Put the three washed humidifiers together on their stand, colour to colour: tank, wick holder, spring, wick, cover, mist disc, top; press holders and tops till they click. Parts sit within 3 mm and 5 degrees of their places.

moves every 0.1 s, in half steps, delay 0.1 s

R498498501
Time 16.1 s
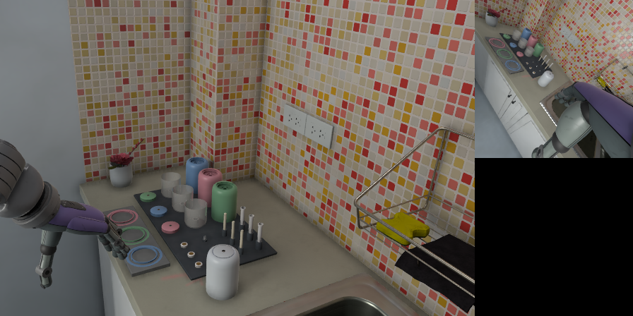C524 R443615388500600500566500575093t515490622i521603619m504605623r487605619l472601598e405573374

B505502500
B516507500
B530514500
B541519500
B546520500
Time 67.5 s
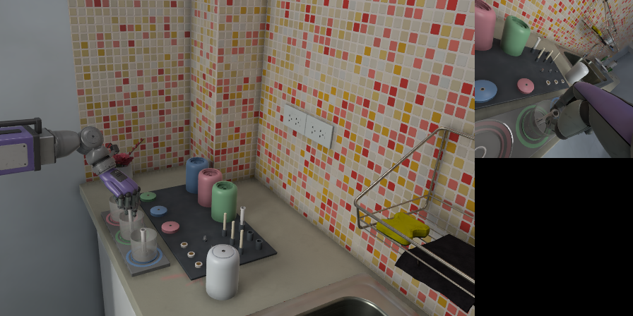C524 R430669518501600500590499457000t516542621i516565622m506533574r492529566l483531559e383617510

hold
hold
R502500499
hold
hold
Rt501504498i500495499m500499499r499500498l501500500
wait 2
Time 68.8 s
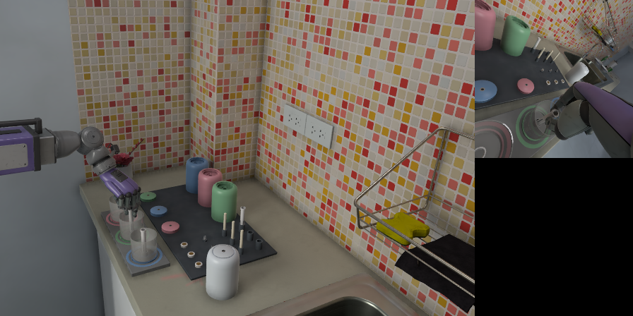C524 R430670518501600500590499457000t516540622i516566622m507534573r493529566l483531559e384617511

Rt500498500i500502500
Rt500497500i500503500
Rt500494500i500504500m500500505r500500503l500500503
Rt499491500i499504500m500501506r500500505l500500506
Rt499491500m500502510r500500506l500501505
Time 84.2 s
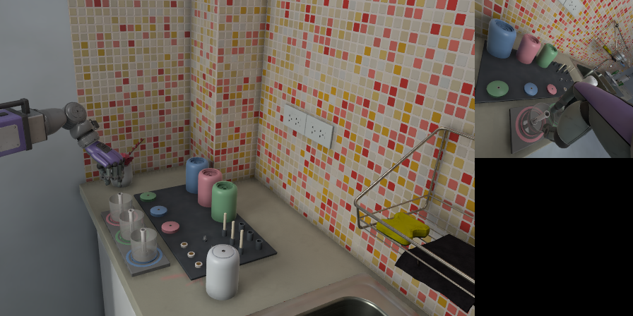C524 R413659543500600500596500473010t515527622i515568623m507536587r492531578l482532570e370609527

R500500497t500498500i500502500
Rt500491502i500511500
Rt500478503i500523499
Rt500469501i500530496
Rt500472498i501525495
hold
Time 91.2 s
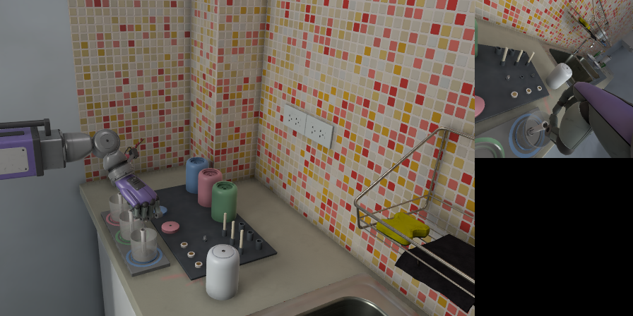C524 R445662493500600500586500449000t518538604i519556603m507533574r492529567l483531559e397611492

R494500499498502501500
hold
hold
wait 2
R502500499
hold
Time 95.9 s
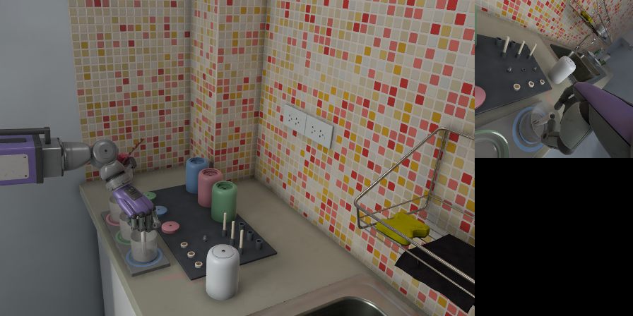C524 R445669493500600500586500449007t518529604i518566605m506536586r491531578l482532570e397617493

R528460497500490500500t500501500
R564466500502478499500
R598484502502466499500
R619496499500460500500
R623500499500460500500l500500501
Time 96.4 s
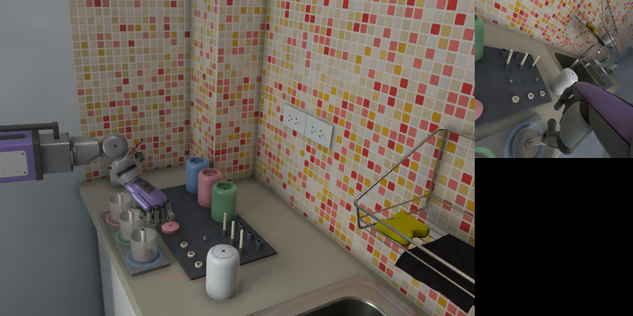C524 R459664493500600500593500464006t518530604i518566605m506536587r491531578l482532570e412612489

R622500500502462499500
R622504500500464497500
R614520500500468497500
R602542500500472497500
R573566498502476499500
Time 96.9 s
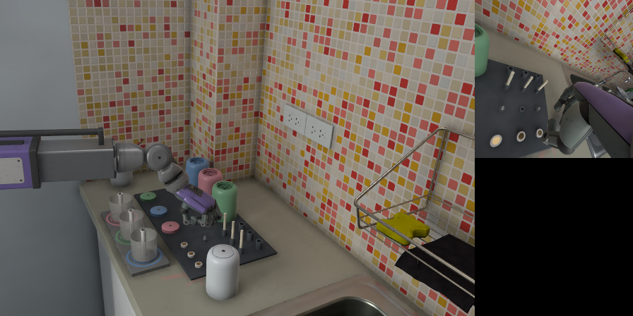C524 R489666493499600500600501494005t518530604i518566605m506536587r491531578l482532570e439616484

R546580498502480499500
R522582499502486499500
R507568500500492497500
R498538501
R497514500500498500500
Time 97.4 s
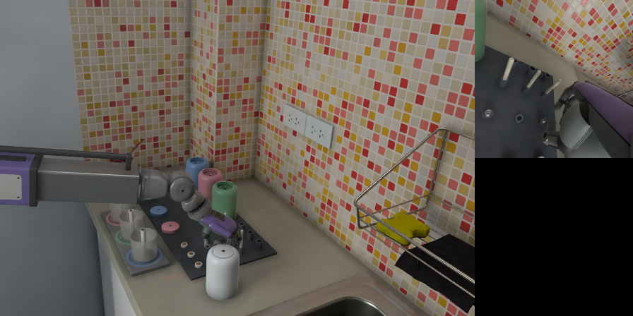C524 R498684493500600500600500507005t518530604i518566605m506536587r491531578l482532570e446631481

hold
hold
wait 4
R498496501
hold
R497498500
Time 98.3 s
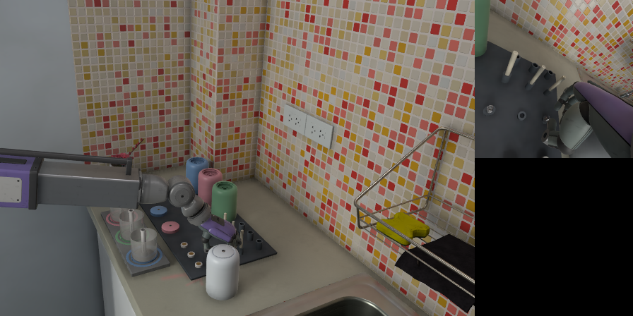C524 R497685493500600500600500508005t518530604i518566605m506536587r491531578l482532570e446631481

hold
hold
R499510498
R499520498t500501500i500498500
R499526498t500505500i501495499
R498522501
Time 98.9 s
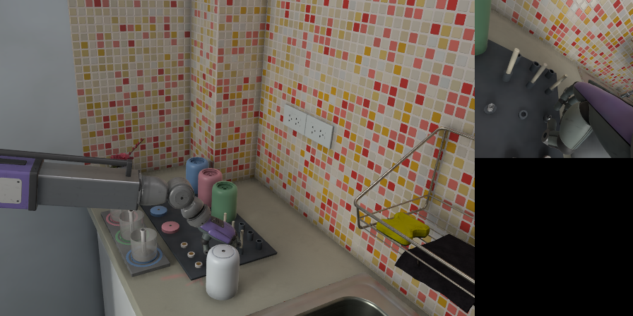C524 R497688493500600500600500508004t518531604i518565605m506536587r491531578l482532570e446634481

R498514501i501495499
Ri501495499
Rt500501500i500495499
R499498498t500502500i500495499
Rt500503500i501495499
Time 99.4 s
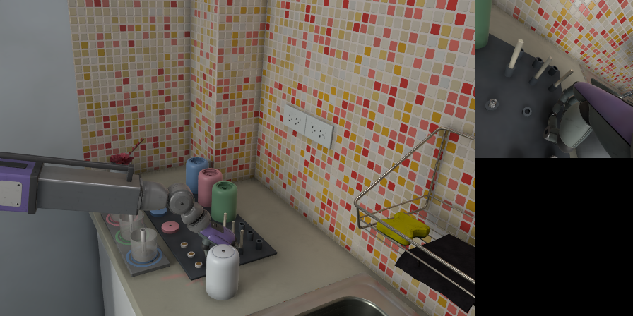C524 R497690493500600500600500508000t518536604i519557604m506536587r491531578l482532570e446635481

Rt500500499i500499499
Rt500502498i500497498m500499497r500499497l501500498
Rt500503497i500497497m500498496r500499496l502499496
Rt501505498i501496498m500498496r500499496
Rm500498496r500499496l502499496
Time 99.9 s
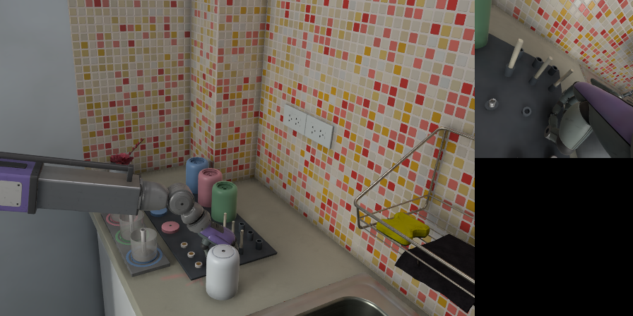C524 R497690493500600500600500508000t518537604i519555603m506535584r492531576l483531568e446635481

Ri501496498m500498496r500499496l501499496
R497486500m500499496r500499496l501499496
R494464502500502500500m500499496r500499496l501500497
R474448509500508500500m500499496r500499496l501500498
R441448521500514500500
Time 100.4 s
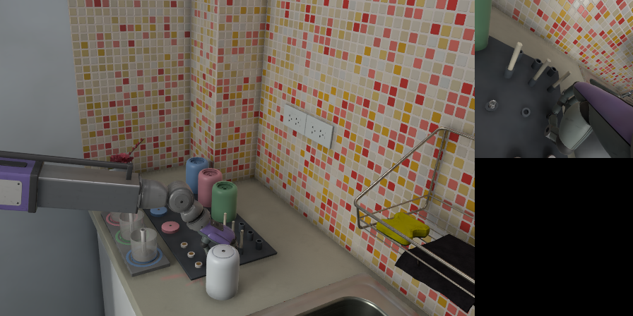C524 R496686494500600500600500507000t518537604i520555603m506533578r492529571l484530562e444630482

R413456530500518500500m500500497r500499496l500501498
R399458535500522500500
R396458534500524500500
R395460536500524500500m500500498r500501498
R396462537500522500500
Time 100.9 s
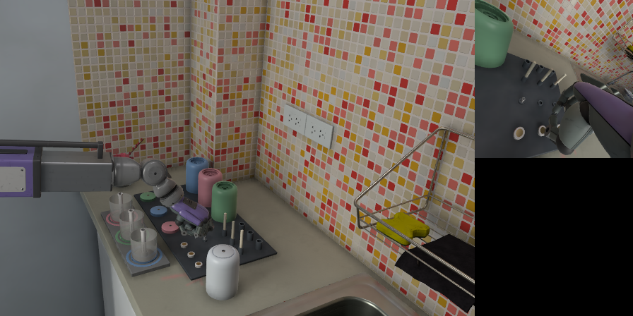C524 R474675501500600500599500489000t518537604i520555603m506532575r492528567l483531559e420622492

R396460537500524500500
R396462537500524503500r500500497
R396460537500524503500
R397462536500524503500
R397462536500524500500
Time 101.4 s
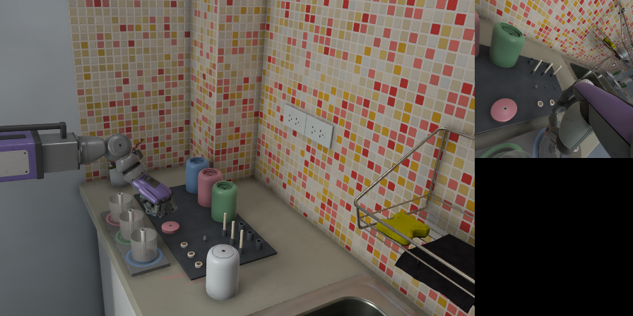C524 R448666510501600500595500469000t518537604i520555603m507532573r492529566l483531559e397614503

R411472531500520500500
R432492523500514503500
R461506514500508503500
hold
hold
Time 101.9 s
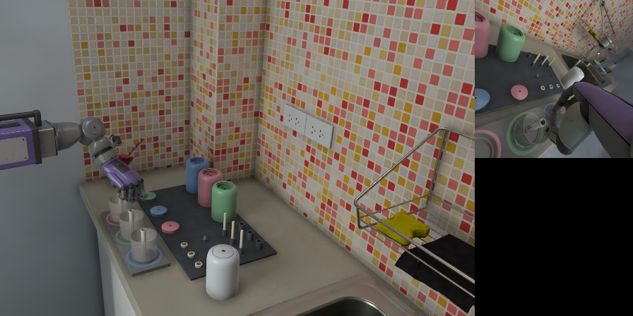C524 R431662517501600500590499457000t518537604i520555603m507532573r492529566l483531559e385612509

hold
hold
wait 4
R499502498
R499506498
R500510500
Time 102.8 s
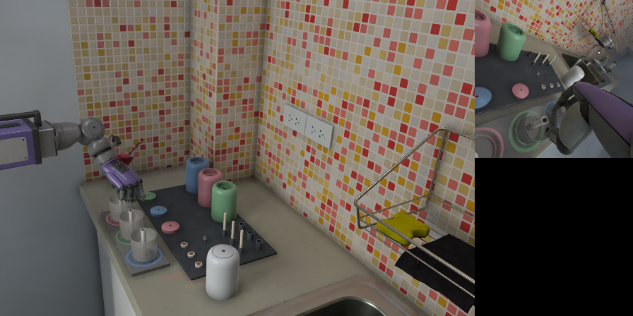C524 R431663517500600500590500457000t518537604i520555603m507532573r492529566l483531559e385612509

R500510500
R500510500
R500510497
R500510497
R499508498
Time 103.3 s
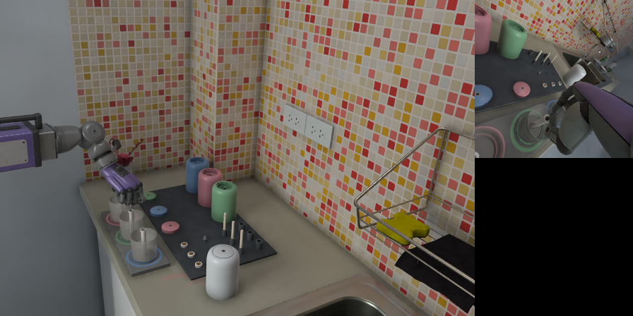C524 R431666517500600500590500457000t518537604i520555603m507532573r492529566l483531559e385614509

R500508500
R500508500
R500508497
R499506498
hold
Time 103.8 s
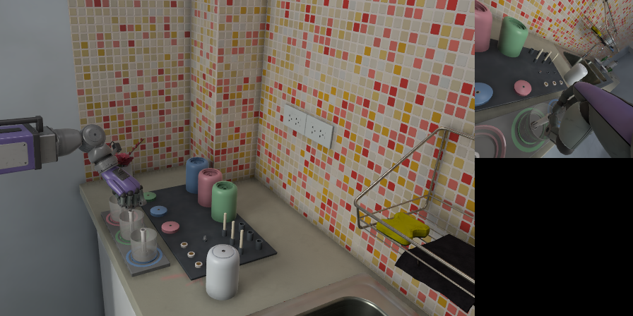C524 R431668517500600500590500457000t518537604i520555603m507532573r492529566l483531559e385616509

R500502500
hold
R500504497
hold
R499502498
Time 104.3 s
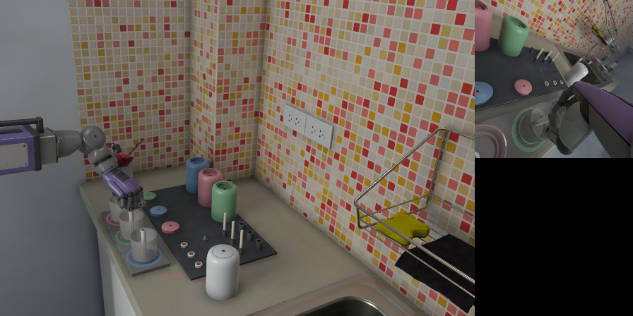C524 R431669517500600500590500457000t518537604i520555603m507532573r492529566l483531559e385617509

R500500500
hold
hold
Rt500503498i500497498
Rt500501499i500499499r500500499l500500501
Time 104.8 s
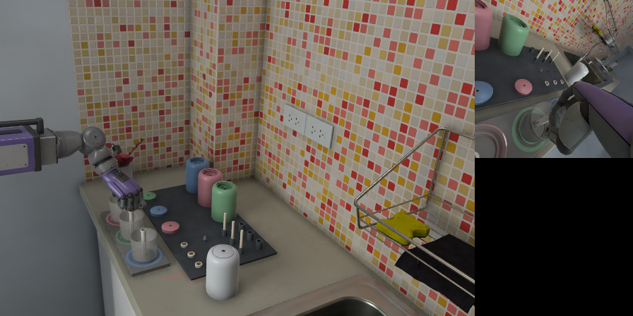C524 R431669517500600500590500457000t518537604i520555603m507532573r492529566l483531559e385617510

Rt500499500i500501500r500500501l501500500
Rr499500500l501500500
Rt500498500r500500499l501500500
Ri500501500r500500499l499500500
Rt500496501i500503501l500500501
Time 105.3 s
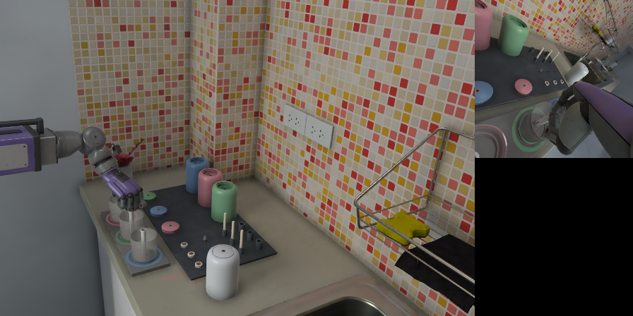C524 R431669517500600500590500457000t518535604i519557604m507532573r492529566l483531558e385617510

Rt500493500i499508502m500501503r500500503l500500502
Rt500493499i499509501m500502508l501499506
Rt500496500i499506501m500502510r499500503l500500505
Rt500499500i499503500m500503508r499502506l500500506
Rm500502506r499502505l499502507
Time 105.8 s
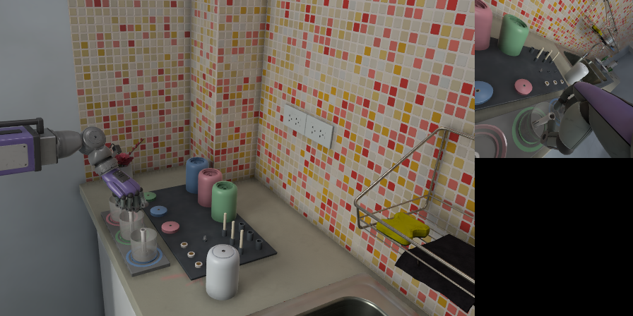C524 R431669517500600500590500457007t518528604i518566605m507535583r492529571l482530563e385617510

Rr499502506
hold
Rm500501501l500501502
Rm500501501r500500501l501501502
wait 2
R503476498l500500501
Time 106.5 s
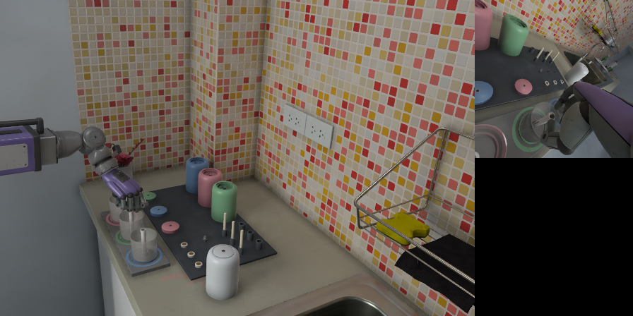C524 R431669517500600500590500457008t518528604i518567605m507537586r491531578l482532570e385617510

R510458497t499502500i500499500
R542468496t499503499i500497499m500499499r500500498l501500500
R575496497t500501500i500499500m500500501r500500499l500500501
R596520496m500500501
R599532496l500500501
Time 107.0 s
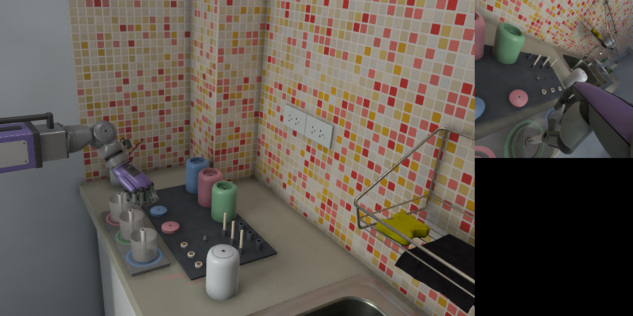C524 R444666516500600500590500457006t518530604i518565605m507536587r491531578l481532570e397614510

R601538495
R601540495
R599540496
R599540496
R600540494
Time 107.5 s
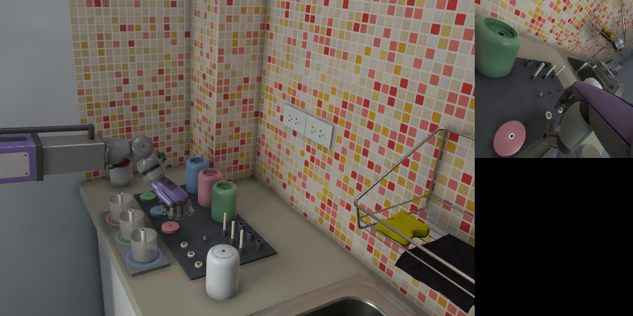C524 R469675516499600500590500457006t518530604i518566605m507536587r491531578l481532571e421623512

R594540496
R571540495
R543538498
R518524497
hold
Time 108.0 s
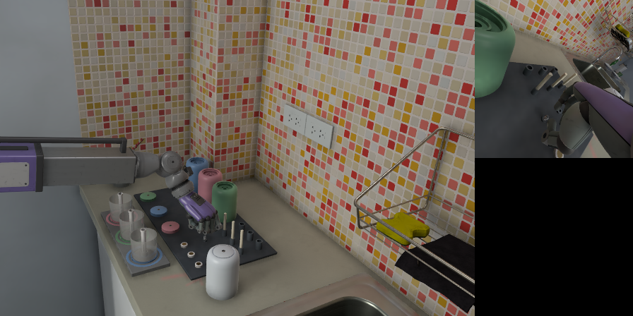C524 R485685515500600500590500457006t518530604i518566605m507536587r491531578l481532571e436631512

hold
hold
hold
R500510500
R500520500t500502500i500498500
R500526500t500505500i501495499
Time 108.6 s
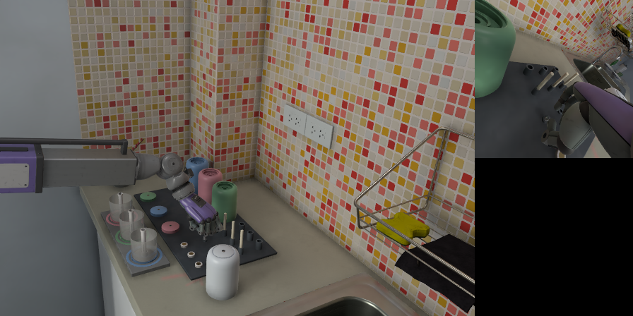C524 R485686515500600500590500457006t518530604i518566605m507536587r491531578l481532571e436633512

R497522500
R497514500i501495499
Rt500502500i501495499
Ri500495499
Rt499502500i500495499
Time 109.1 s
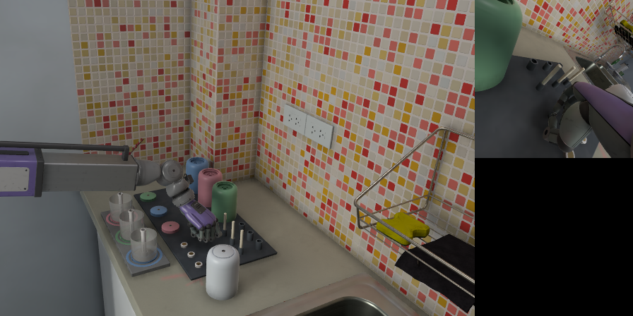C524 R485690515500600500590500457000t518535604i519558604m507536587r491531578l481532571e436636513

Rt500503500i501495499
Rt500500499i500499499
Rt501502498i501498498m500499497r500499498l501500498
Rt500503497i500497497m500498496r500499496l502499496
Rt501505498i501496498m500498496
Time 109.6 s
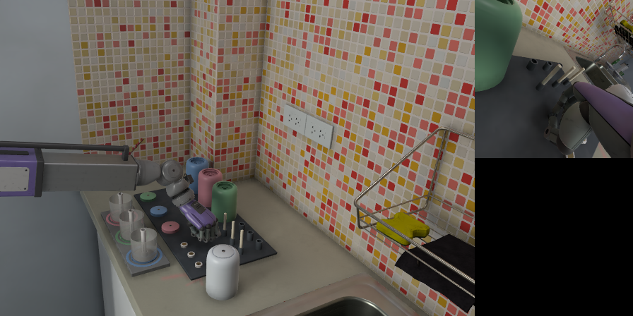C524 R485690515500600500590500457000t518536604i520555603m507536586r491531577l482532569e436636513

Rm500498496r500499496l502500496
Rt500503499m500498496r500499496l502500496
R497484500t500503498m500498496r500499496
R496462501m500499496r500499496l501499496
R474448509m500499496r500499496
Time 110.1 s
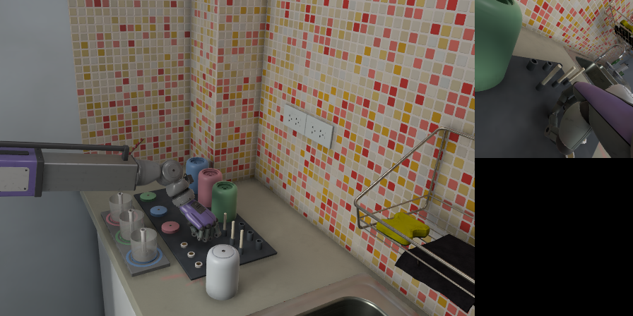C524 R484689515500600500590500457000t518538604i520555603m507533579r491530572l484531563e435633513

R439450522
R409456532m500500497r500499496l500501498
R397458539
R397460539
R395462540m500500497r500501498
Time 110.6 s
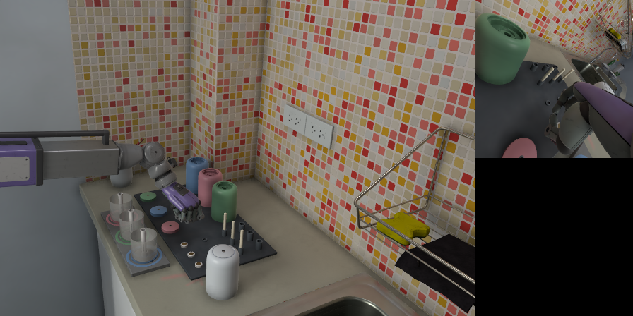C524 R467677522501600500590499457000t518538604i520555603m507532575r492528568l483531559e416624518

R394460538
R394460538
R395460540r500500497
R397462539
R395460540
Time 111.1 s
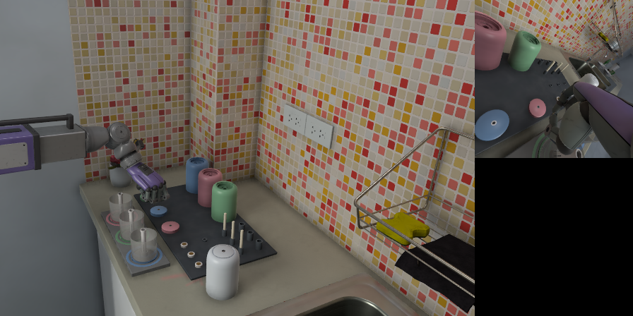C524 R441668532501600500590499457000t518538604i520555603m507532572r492529566l483531558e392615525

R397462539
R409472535
R432492525
R459504515
hold
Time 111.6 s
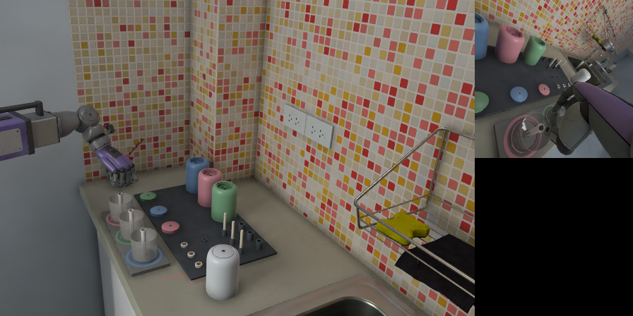C524 R419662540501600500590499457000t518538604i520555603m507532572r492529566l483531558e375611530

R496502501
hold
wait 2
R500502497
R502508499
R500510500
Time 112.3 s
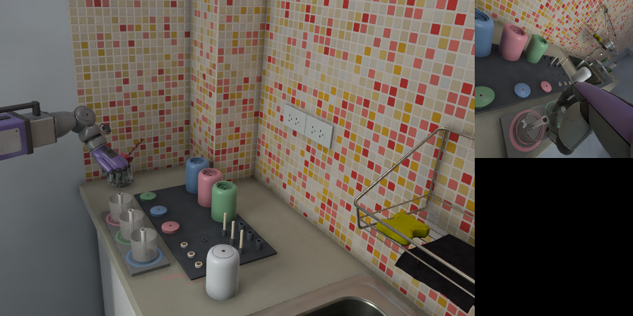C524 R418663541500600500590500457000t518538604i520555603m507532572r492529566l483531558e375612530

R499510498
R499510498
R499510498
R500508500
R502508499
